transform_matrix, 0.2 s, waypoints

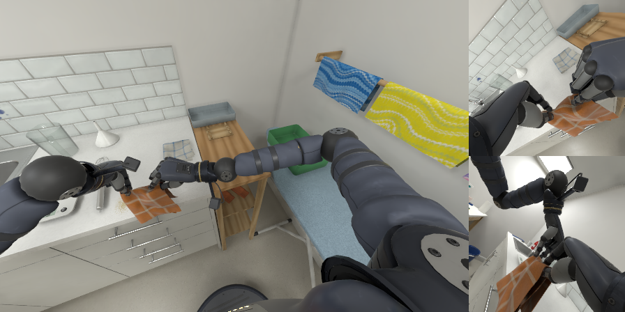R 467 101 1081, 25 73 -63, 12 63 77, 0, tips 15 38 125, 17 52 126, 7 45 63, -10 43 56, -22 42 51. L 482 172 1085, 1 0 -100, -100 0 -1, 0, tips 13 -37 125, 17 -52 126, 6 -45 63, -10 -43 56, -22 -42 51. Base. Head -20 46. Camera 126 -29 1494, 66 -24 -72, -34 -94 0
right matrix: -0.961 0.123 0.249 0.467 0.270 0.625 0.732 0.101 -0.065 0.771 -0.634 1.081; gripper: 0.000; thumb: 0.015 0.038 0.125; index: 0.017 0.052 0.126; middle: 0.007 0.045 0.063; ring: -0.010 0.043 0.056; little: -0.022 0.042 0.051
left matrix: -0.005 -1.000 0.008 0.482 -1.000 0.005 -0.001 0.172 0.001 -0.008 -1.000 1.085; gripper: 0.000; thumb: 0.013 -0.037 0.125; index: 0.017 -0.052 0.126; middle: 0.006 -0.045 0.063; ring: -0.010 -0.043 0.056; little: -0.022 -0.042 0.051
base: 0.000 0.000 0.000
head: -0.350 0.797

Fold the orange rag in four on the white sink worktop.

right matrix: -0.979 0.100 0.179 0.462 0.200 0.649 0.734 0.104 -0.043 0.754 -0.655 1.079; thumb: 0.017 0.065 0.114; index: 0.021 0.027 0.114; little: -0.021 0.042 0.051
left matrix: -0.004 -1.000 -0.004 0.476 -1.000 0.005 -0.007 0.175 0.007 0.004 -1.000 1.081; thumb: 0.018 -0.064 0.115; index: 0.021 -0.027 0.115; ring: -0.011 -0.043 0.056
